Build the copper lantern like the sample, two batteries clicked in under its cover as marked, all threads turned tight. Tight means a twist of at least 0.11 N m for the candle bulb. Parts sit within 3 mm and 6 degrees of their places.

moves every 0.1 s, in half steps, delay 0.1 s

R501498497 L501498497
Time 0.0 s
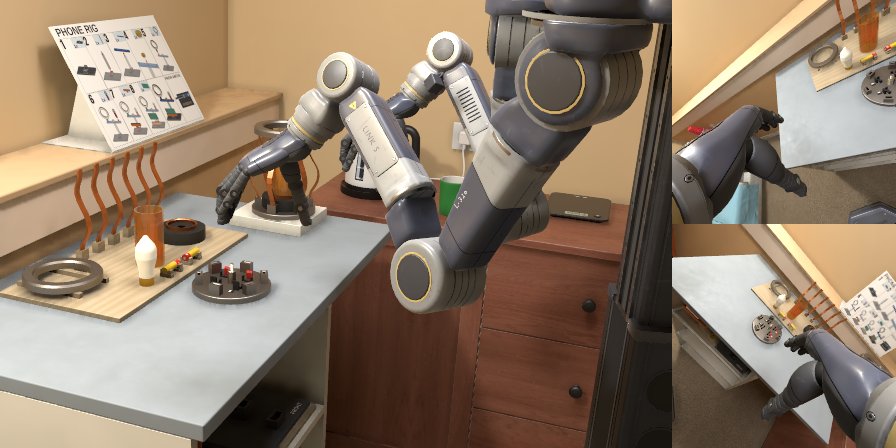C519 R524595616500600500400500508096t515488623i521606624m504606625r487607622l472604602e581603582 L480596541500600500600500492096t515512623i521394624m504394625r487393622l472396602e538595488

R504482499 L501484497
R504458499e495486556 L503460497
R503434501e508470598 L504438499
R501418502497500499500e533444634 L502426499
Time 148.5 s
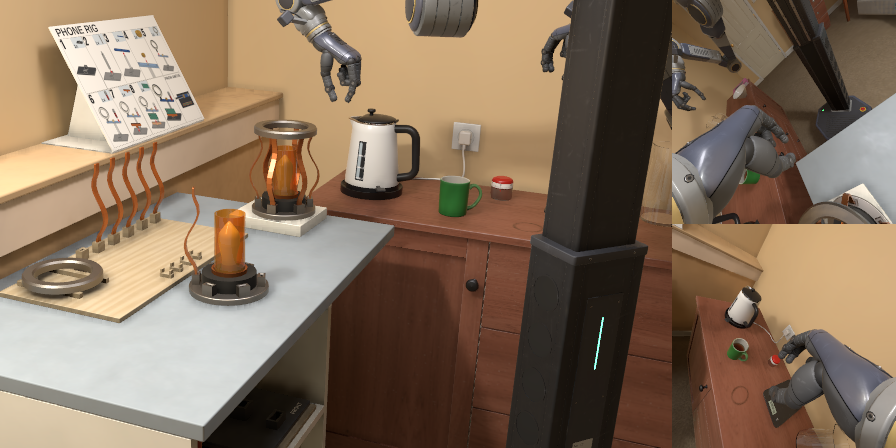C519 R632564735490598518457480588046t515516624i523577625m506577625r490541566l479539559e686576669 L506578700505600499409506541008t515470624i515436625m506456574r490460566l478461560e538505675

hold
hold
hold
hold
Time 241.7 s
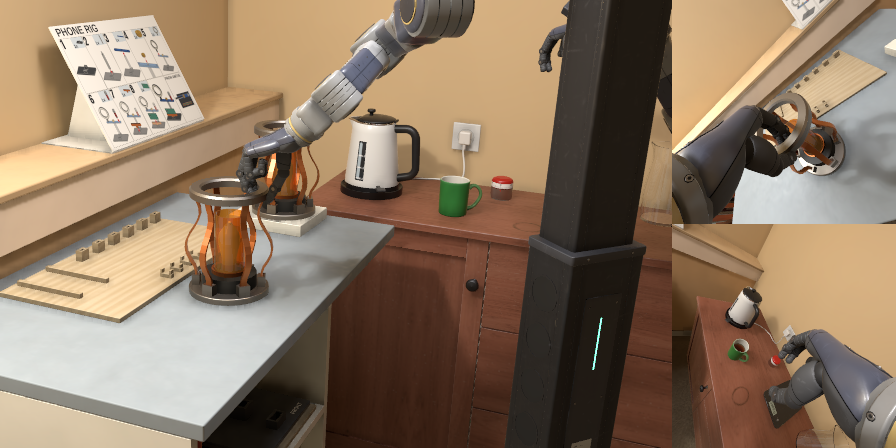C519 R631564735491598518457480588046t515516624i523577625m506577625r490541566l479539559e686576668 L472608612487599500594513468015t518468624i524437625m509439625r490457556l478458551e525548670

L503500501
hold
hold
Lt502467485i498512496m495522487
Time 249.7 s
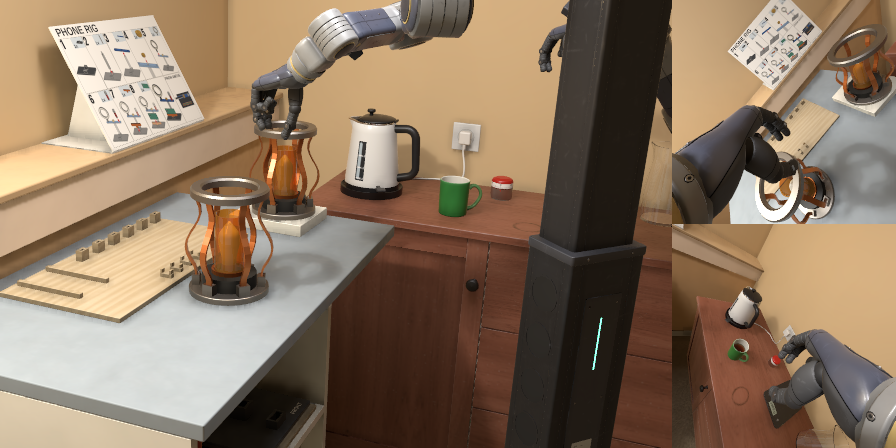C519 R631564735491598518457480588046t515516624i523577625m506577625r490541566l479539559e686576668 L476583636487599509575516435039t515480624i524426625m507426625r490460566l479461559e538536676

done
